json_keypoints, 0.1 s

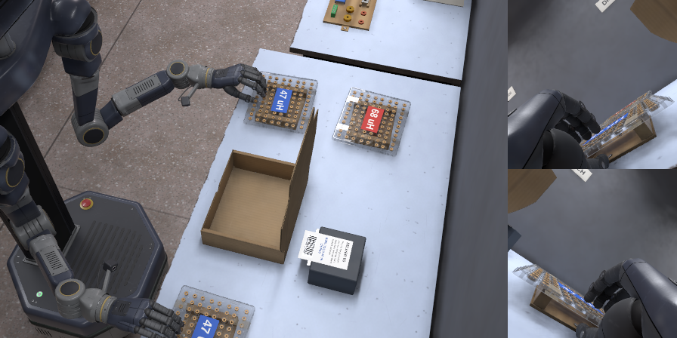R 521 -366 32, 83 -3 -56, 56 -3 83, 27, tips 15 26 124, 21 68 125, 4 68 125, -12 68 122, -27 70 109. L 518 350 33, 83 4 -56, -56 -2 -83, 26, tips 15 -26 124, 21 -67 125, 4 -67 125, -12 -68 122, -28 -70 109. Base. Camera 842 -820 1335, -16 57 -81, 96 27 -1
{"right": {"points": [421.9, -362.4, 99.4, 507.9, -365.1, 12.6, 534.2, -366.3, 51.2], "thumb": [14.9, 26.0, 124.2], "index": [20.9, 67.6, 125.3], "middle": [4.2, 67.9, 125.2], "ring": [-12.4, 67.6, 121.7], "little": [-27.3, 69.9, 109.3]}, "left": {"points": [418.4, 345.0, 99.2, 505.1, 348.9, 13.3, 530.9, 350.1, 51.8], "thumb": [15.2, -26.0, 124.2], "index": [20.9, -67.5, 125.1], "middle": [4.2, -67.4, 125.4], "ring": [-12.4, -67.6, 121.7], "little": [-27.9, -69.8, 109.3]}, "base": [0.0, 0.0, 0.000]}

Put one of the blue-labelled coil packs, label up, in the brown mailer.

{"right": {"points": [421.9, -362.3, 99.3, 510.3, -365.2, 16.0, 531.7, -366.1, 47.5], "thumb": [14.9, 30.2, 124.2], "index": [20.9, 62.6, 125.3], "middle": [4.1, 62.8, 125.2], "ring": [-12.4, 62.6, 121.7], "little": [-27.3, 64.9, 109.3]}, "left": {"points": [418.3, 344.7, 99.2, 507.3, 348.8, 16.5, 528.6, 349.7, 48.4], "thumb": [15.2, -29.8, 123.9], "index": [20.9, -64.1, 125.0], "middle": [4.2, -62.4, 125.4], "ring": [-12.4, -62.6, 121.7], "little": [-27.9, -64.8, 109.3]}}
